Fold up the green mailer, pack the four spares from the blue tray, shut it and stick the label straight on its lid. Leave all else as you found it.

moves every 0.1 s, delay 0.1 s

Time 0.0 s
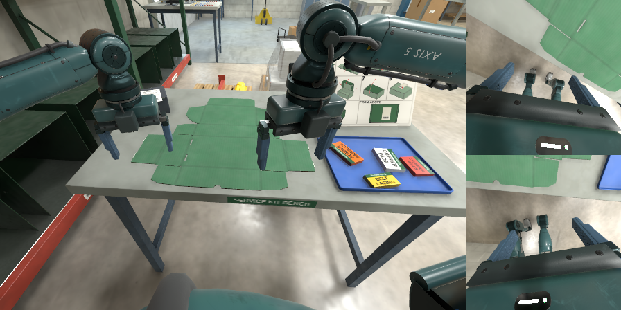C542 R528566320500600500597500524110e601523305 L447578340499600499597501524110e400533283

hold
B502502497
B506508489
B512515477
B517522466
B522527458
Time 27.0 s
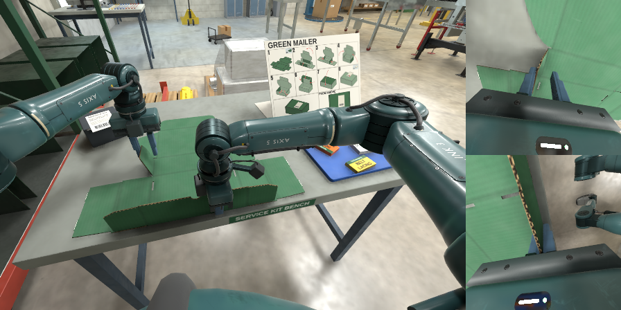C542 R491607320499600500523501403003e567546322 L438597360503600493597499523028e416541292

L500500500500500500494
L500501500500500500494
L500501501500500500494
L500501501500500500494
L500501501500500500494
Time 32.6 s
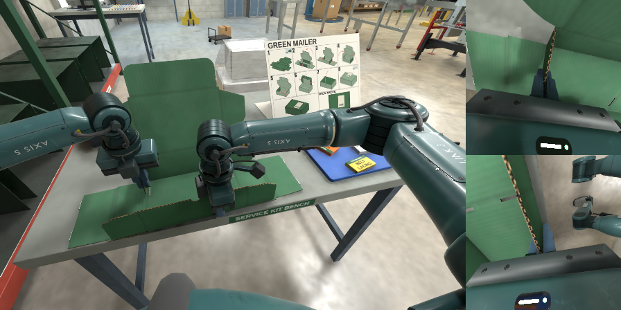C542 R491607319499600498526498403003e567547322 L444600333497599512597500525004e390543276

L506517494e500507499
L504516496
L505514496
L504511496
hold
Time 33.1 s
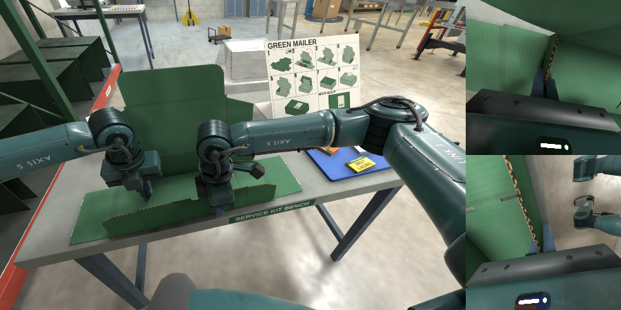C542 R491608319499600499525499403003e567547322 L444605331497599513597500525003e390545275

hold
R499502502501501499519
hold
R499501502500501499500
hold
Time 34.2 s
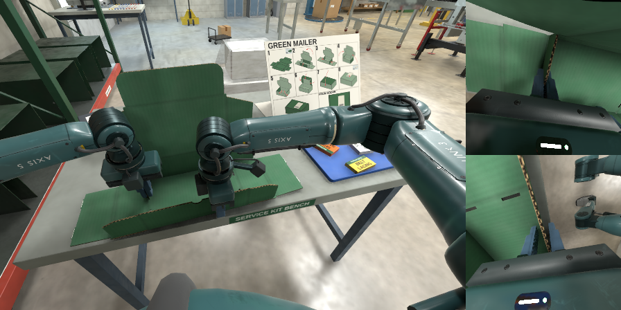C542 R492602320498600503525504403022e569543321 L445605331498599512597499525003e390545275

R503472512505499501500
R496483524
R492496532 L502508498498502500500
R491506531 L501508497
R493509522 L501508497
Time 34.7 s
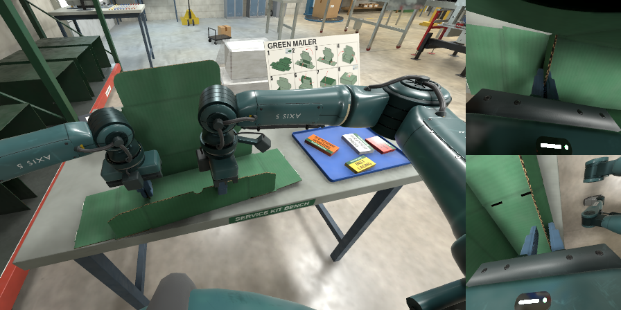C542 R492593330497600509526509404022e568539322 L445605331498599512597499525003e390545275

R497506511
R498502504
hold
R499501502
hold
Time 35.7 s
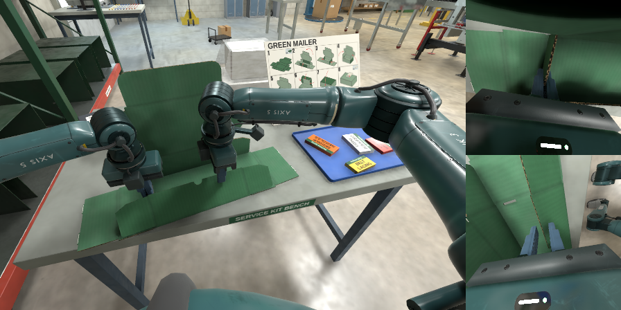C542 R491596340496600508534509407022e567541322 L445605331497599511597500525003e390545276

R499511507501500500500
R499513507
R499515507
R499518508
R499520508
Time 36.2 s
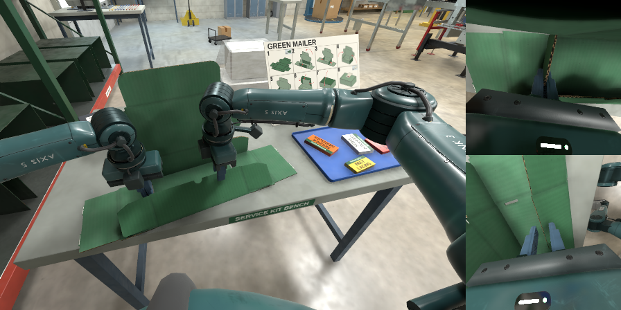C542 R490598342495600508535509407023e566542323 L445605332497599511597500525003e390546276

R499522506
R500525505
R500525505
hold
hold
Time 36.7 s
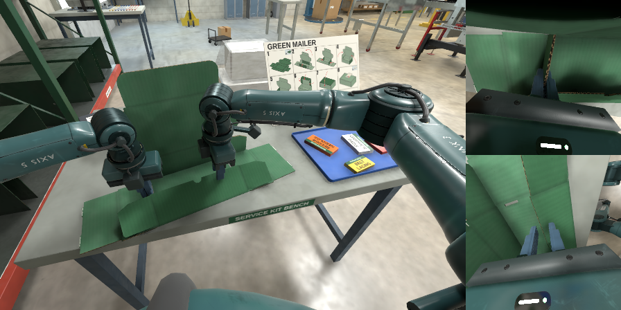C542 R490599344495600508535510407023e566543323 L445605332497599511597500525003e390546277

R501523503
hold
hold
hold
hold
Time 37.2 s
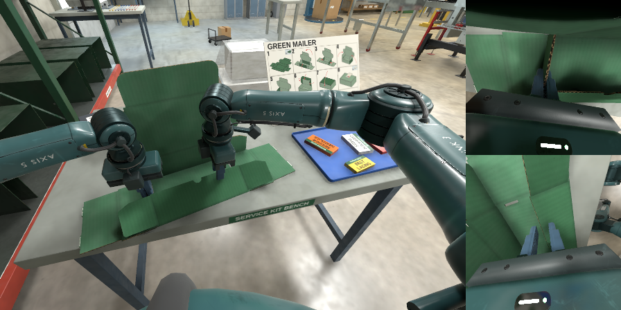C542 R490599344494599508535510407022e566543323 L445605332497599511597500525003e390546276

hold
hold
hold
R501521502
R501522502
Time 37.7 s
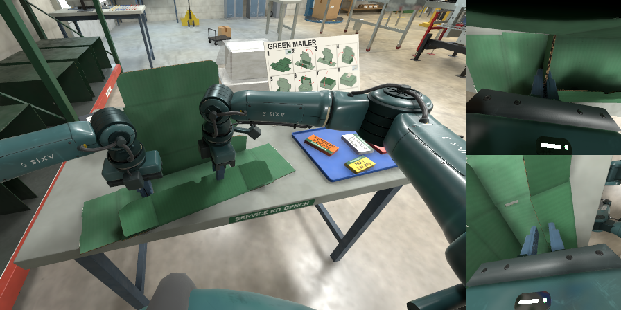C542 R489599344494599509535510407022e566543323 L445605332497599511597500525003e390545276

R501524502
R501526502
hold
hold
hold
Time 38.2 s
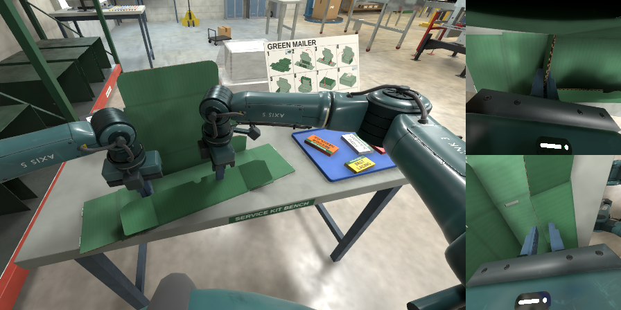C542 R489600345494599509535510407022e565543323 L445605332497599511597500525003e390546276

hold
hold
hold
hold
hold
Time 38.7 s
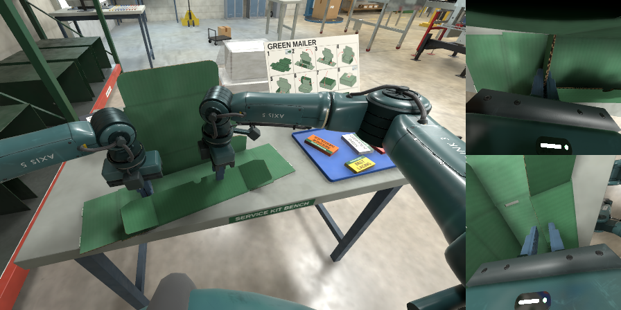C542 R489600345494599509535511407022e565543323 L445605332497599511597500525003e390545276

hold
hold
hold
R502525501
R502527501
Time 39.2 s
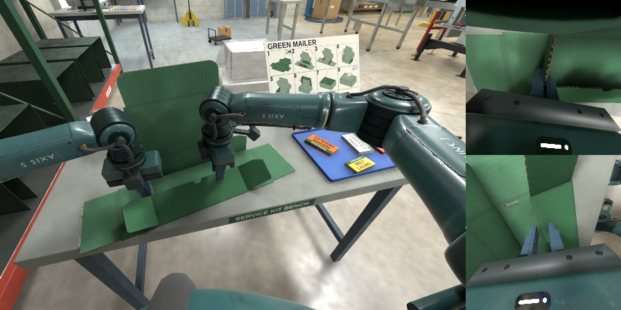C542 R489601345494599509535511407022e565544323 L445605332497599511597500525003e390545276

R502526500
hold
hold
hold
hold
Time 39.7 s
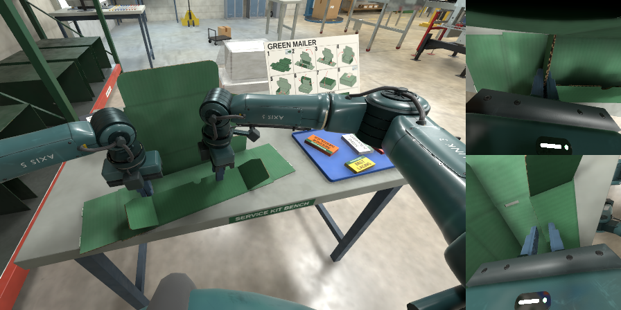C542 R489601345494599510535511407022e565544323 L445605332497599511597500525003e390545276

hold
hold
hold
hold
hold
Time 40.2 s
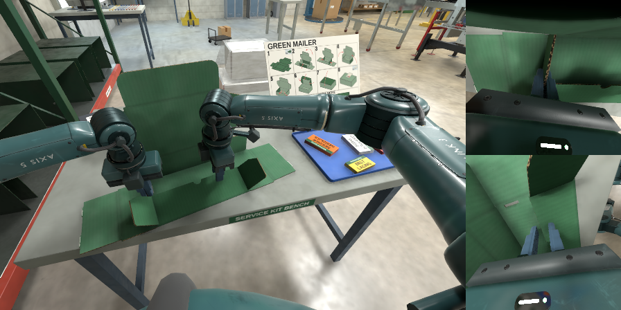C542 R489602345494599510535511407021e565544323 L445605331497599511597500525003e390545276

R503522498
R503523498
hold
hold
hold
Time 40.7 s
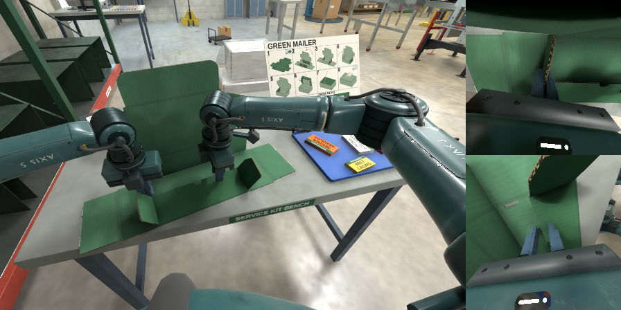C542 R489603345494599510535512407021e565544323 L445605331497599511597500525003e390545276

hold
hold
hold
hold
hold
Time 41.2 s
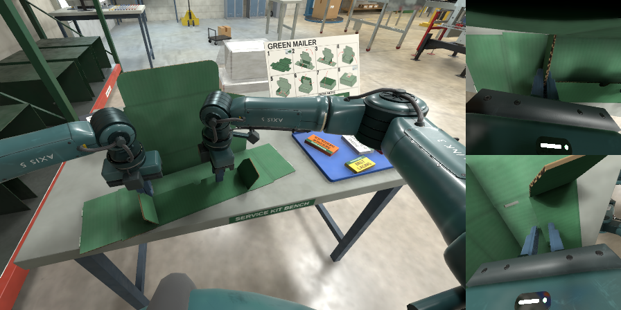C542 R489603345494599510534512407021e565545322 L445605331497599511597500525003e390545276

hold
hold
R504505495
R506491491
R508482484e507485500
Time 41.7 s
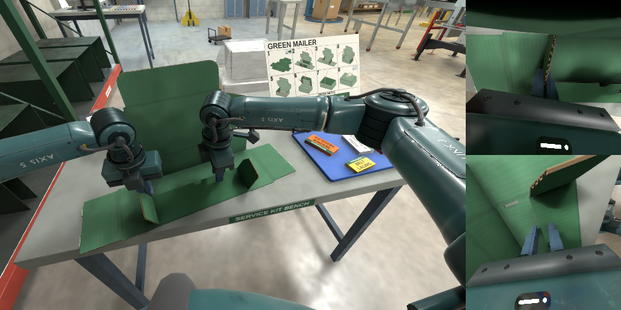C542 R490602344495599509535510407022e566543322 L445605331497599511597500525003e390545276

R509477478e511483499
R510481471e513488498
R512483468e516492497
R516476469
R518470475499500500500
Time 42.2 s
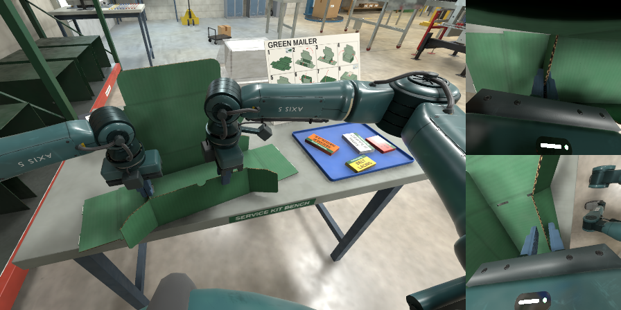C542 R495590330496599510535511407022e574536320 L445605331498599511597500524003e390545275

R513479486
hold
hold
R499501500
R500501498500499500478
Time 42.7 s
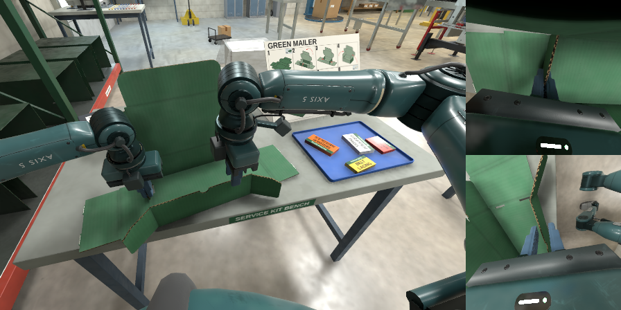C542 R500583325496599509535510407022e577534319 L445605331498599511597500524003e390545275

R504500490500493502500 L501508498499504499500
R509499481500487504500 L501508498499508499500
R512499477501484505500 L501508499499510499500
R512499476501484505500 L501508499499510500500
R511499476500484505500 L500508499499509500500
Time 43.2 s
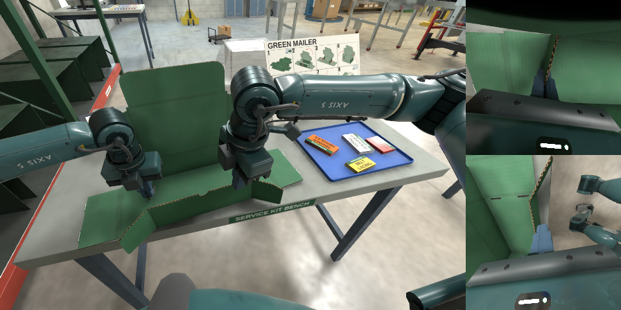C542 R504583317488599509551514415000e586535316 L445605331499599512599499516003e390545275

R511499477500484504500 L500508499499508500500
R507500486500490502500 L500508499499506499500
hold
hold
hold
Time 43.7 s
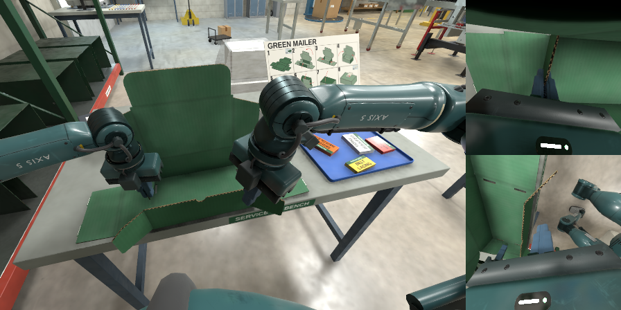C542 R507582309482598507565517426000e592536313 L445605331500599512600499508003e389545275

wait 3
R500501501
hold
hold
R510507500500488503500
R519514499501475506500
R521521498502470507500
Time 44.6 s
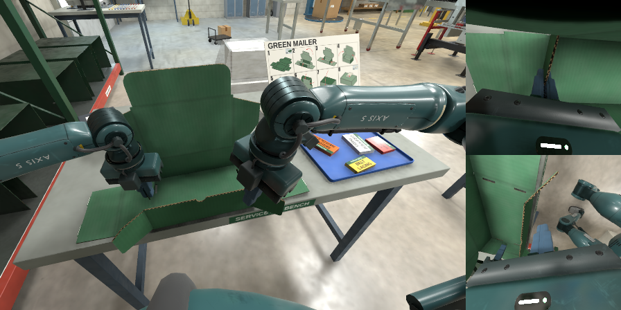C542 R510584309479598505572519434000e599539309 L446605331500599512600499508003e390545275

R517525498502471507500
R512529499501471506500
R509530501501471506500
R505530503501477505500
R504528506501485503500e504508495
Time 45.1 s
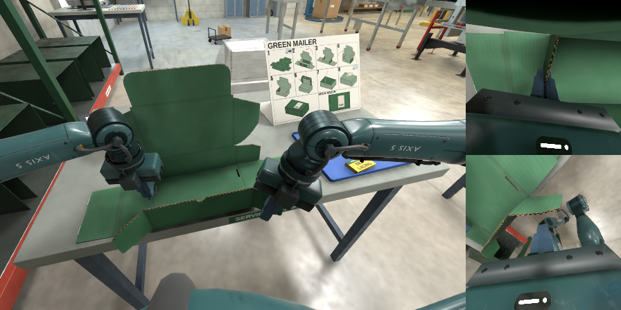C542 R517598308467594493593531479000e610546299 L445605331500599512600499508003e389545275

R511518515501493501500e506500494
R520507525
R519501531500500500500
R512500533500499500500
R503500535501496500500
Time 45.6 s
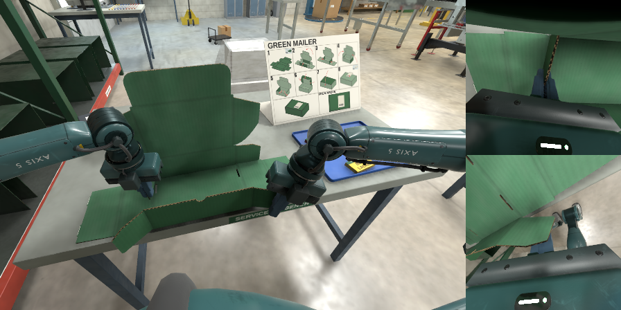C542 R524604319466594491594533489000e612546296 L445605331500599512600499508003e389545275

R495500535503493500500
R485500533504491501500
R478500529503490501500
R470500523502490500500
R464500515500490500500
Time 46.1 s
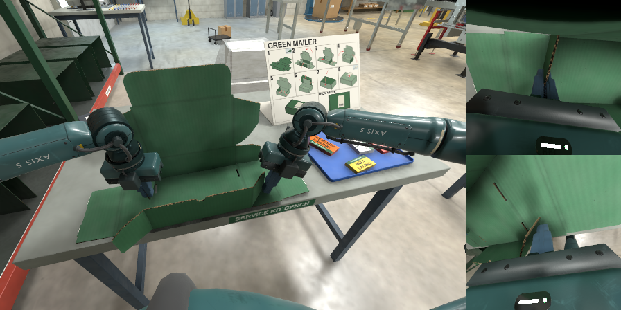C542 R518604336466594490594534504000e600548307 L445605331500599512600499508003e389545275

R463500506499490500500
R465500498498490500500
R468500489497493500500e473499514
R471500482497496500500
R477501474498498500500
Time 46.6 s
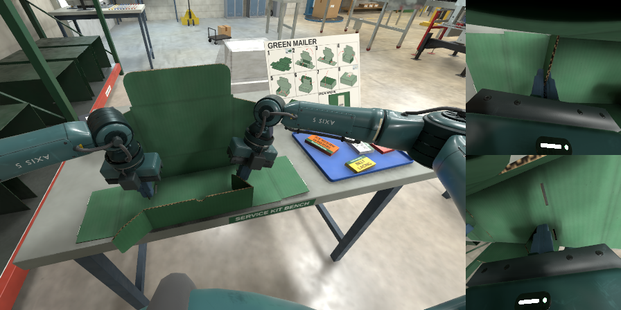C542 R500604335469593481592534518000e585549316 L445605331500599512600499508003e389545275

R482501470
R490501479
hold
hold
hold
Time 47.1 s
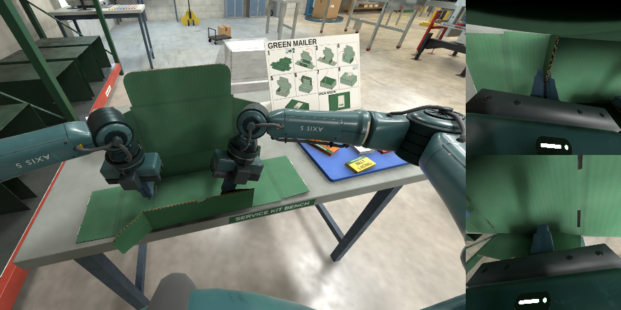C542 R494604325469593480592534519000e583550317 L445605331500599512600499507003e389545275

hold
R513499516497505504500
R527497531494511508500
R537498536493513509500
R538499533493513509500
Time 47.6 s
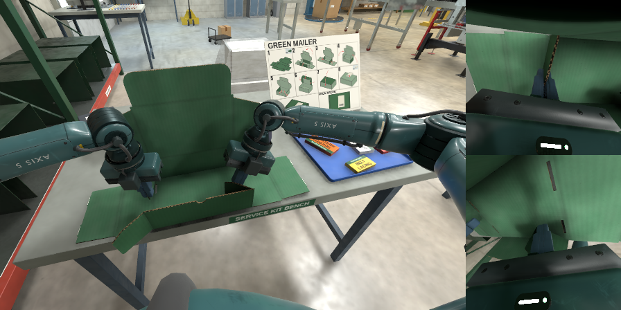C542 R503603335459588478590543505000e592551312 L445605331500599512600499507003e389545275

R539500531493513509500
R540501531493513509500
R537502533493513509500
R531501537493513509500
R522501542493513509500
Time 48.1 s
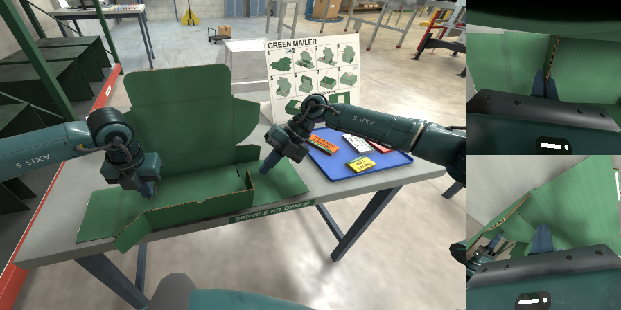C542 R523602353439576480579557478000e602554305 L445605331500599512600499507003e389545275

R512502545494511508500
R496502544496507504500
R479501538e458500525
R463501518e467498518
R459501497502499500500
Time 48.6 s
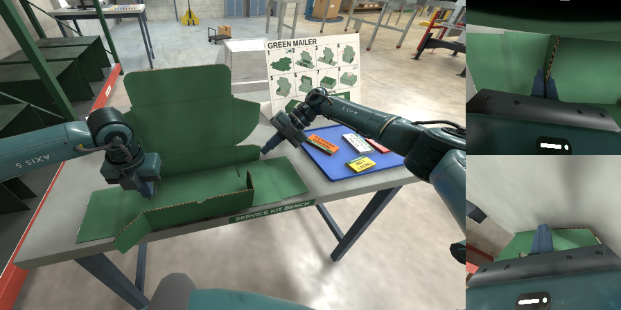C542 R518603372431570482571561466000e586556314 L445605331500599512600499507003e389545275

R477501481504496500500
R498500474507494501500
R505500472510491503500
R501500471514489504500
R493500471517488504500
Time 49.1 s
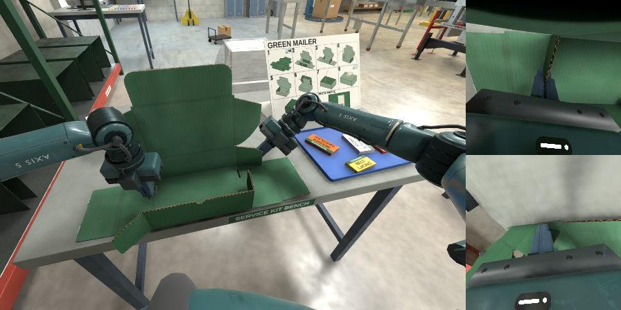C542 R513602359431570484572568485000e596556308 L445604331500599512600499507002e389545275

R487501473518488504500
R480501477519488504500
R475500481519489504500
R473500487518490504500
R473500493516491503500
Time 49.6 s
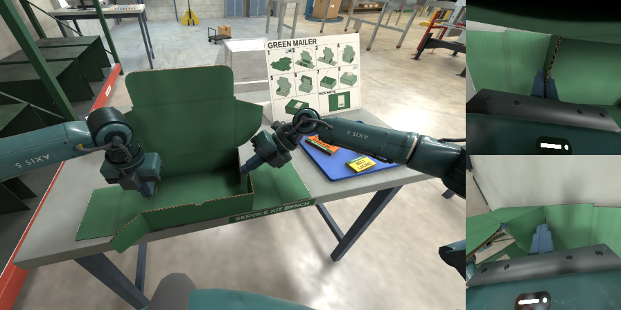C542 R503602348428569495566571524000e601558304 L445604331500599512600499506002e389545275

R472500500513495502500e489501508
R472500506510498502500
R473501512506500502500
R477502516503500501500
R487501512
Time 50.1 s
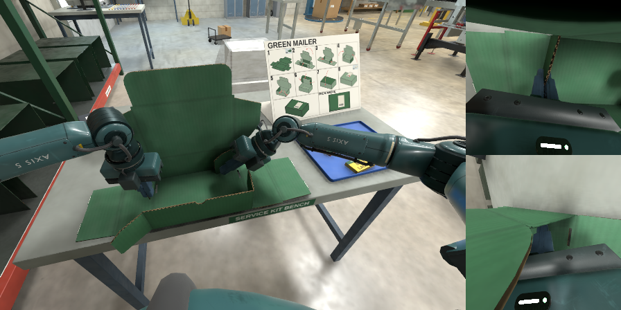C542 R489603351426567503563568538000e593560309 L445604331500599512600499508003e389545275

R495500505 L500508498
hold
R503500500499501500500
R519500493495503498500
R538499487490506496500
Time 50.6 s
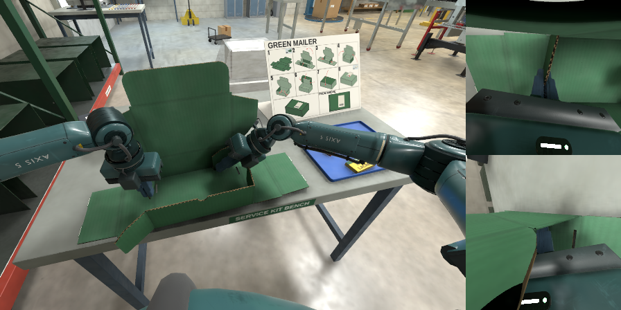C542 R491602351426568503564568535000e594560308 L446605331500599512600499508003e390545275

R548497488487508495500
R550495494487508495500
R550494501487507495500
R550494505487507495500
R550497507486508495500
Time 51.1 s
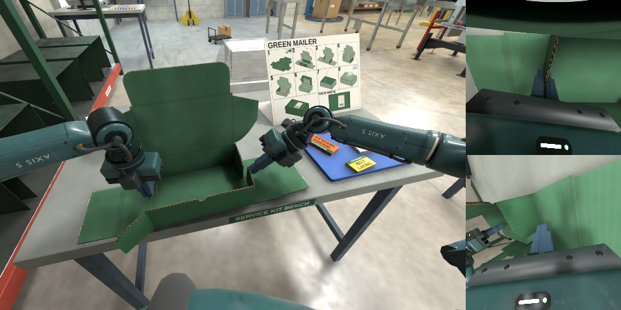C542 R518600349433574496573567510000e608554299 L445605331500599512600499508003e389545275

R550499508487508495500e512487491
R550502509487508495500e509490493
R550503508487507495500
R550505508487507495500
R546504508488507495500
